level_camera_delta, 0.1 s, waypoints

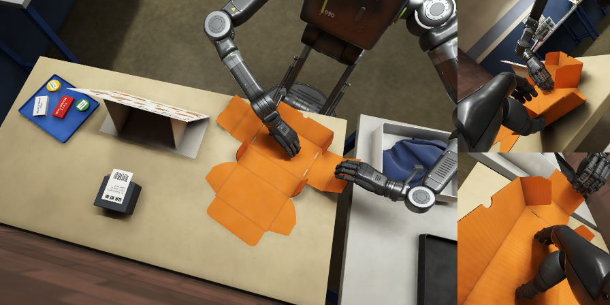R 199 1003 383, 2 100 -3, 81 -3 -58, 96, tips 15 -11 122, 21 106 124, 4 106 126, -13 107 122, -28 104 102. L 386 913 231, -44 87 22, 69 49 -54, 43, tips 15 -17 125, 21 -76 125, 4 -75 125, -12 -76 122, -28 -77 110. Base. Camera 1818, -2 95 32, 100 2 0

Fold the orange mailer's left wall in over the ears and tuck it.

R498512505502500503491t500504500i500501500m501488502r500500500l500500500 L472463524500499497498t500499500i500500500m500500500r500500500l500500500 B500501500
